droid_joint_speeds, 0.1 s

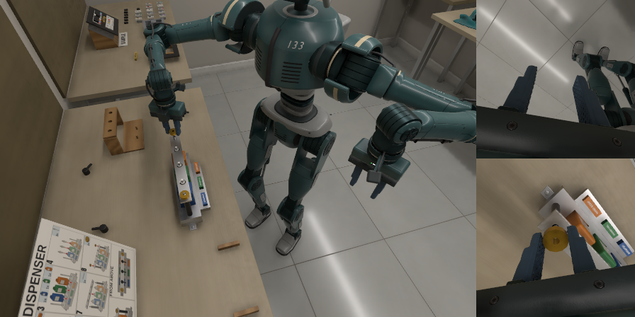R joints 73 54 -79 115 80 -92 -150, 407 -217 1002, 0 0 -100, -51 86 0, 29. L joints 119 104 -102 132 -83 107 -150, 261 408 1110, -1 0 -100, -1 -100 0, 46. Torso joints 485. Base. Camera 771 486 1687, -47 -48 -74, -70 71 -2

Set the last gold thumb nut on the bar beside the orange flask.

[-0.06, -0.06, -0.04, -0.09, -0.08, 0.07, -0.02, 0.77, -0.01, -0.01, -0.01, -0.02, -0.01, -0.01, -0.02, 0.59, 0.000, 0.000, 0.000, 0.00]
